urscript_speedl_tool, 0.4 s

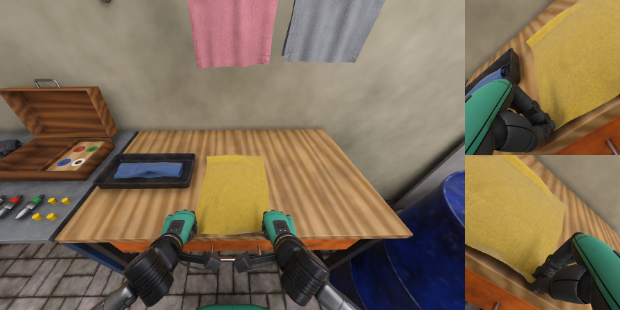R 106 492 202, 1 98 19, 0 -19 98, 0, tips 16 44 125, 22 52 126, 8 49 127, -12 47 122, -28 49 109. L -122 490 203, 0 98 20, 1 20 -98, 0, tips 13 -45 123, 22 -48 125, 6 -51 128, -13 -47 122, -28 -49 110. Base. Head 0 34. Camera 1310, 0 66 75, 100 0 0

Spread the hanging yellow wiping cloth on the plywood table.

speedl(in_tool([0.000, -0.001, -0.001, 0.00, 0.00, 0.00]), a=5) # right
rq_move(255) # right
set_thumb([0.000, 0.000, 0.000]) # right
set_index([0.000, 0.000, 0.000]) # right
set_middle([0.000, 0.000, 0.000]) # right
set_ring([0.000, 0.000, 0.000]) # right
set_little([0.000, 0.000, 0.000]) # right
speedl(in_tool([0.000, 0.001, -0.001, 0.00, 0.00, 0.00]), a=5) # left
rq_move(254) # left
set_thumb([0.000, 0.000, 0.000]) # left
set_index([0.000, 0.000, 0.000]) # left
set_middle([0.000, 0.000, 0.000]) # left
set_ring([0.000, 0.000, 0.000]) # left
set_little([0.000, 0.000, 0.000]) # left
set_base([-0.072, 0.000, 0.000])
set_head([0.00, 0.00])
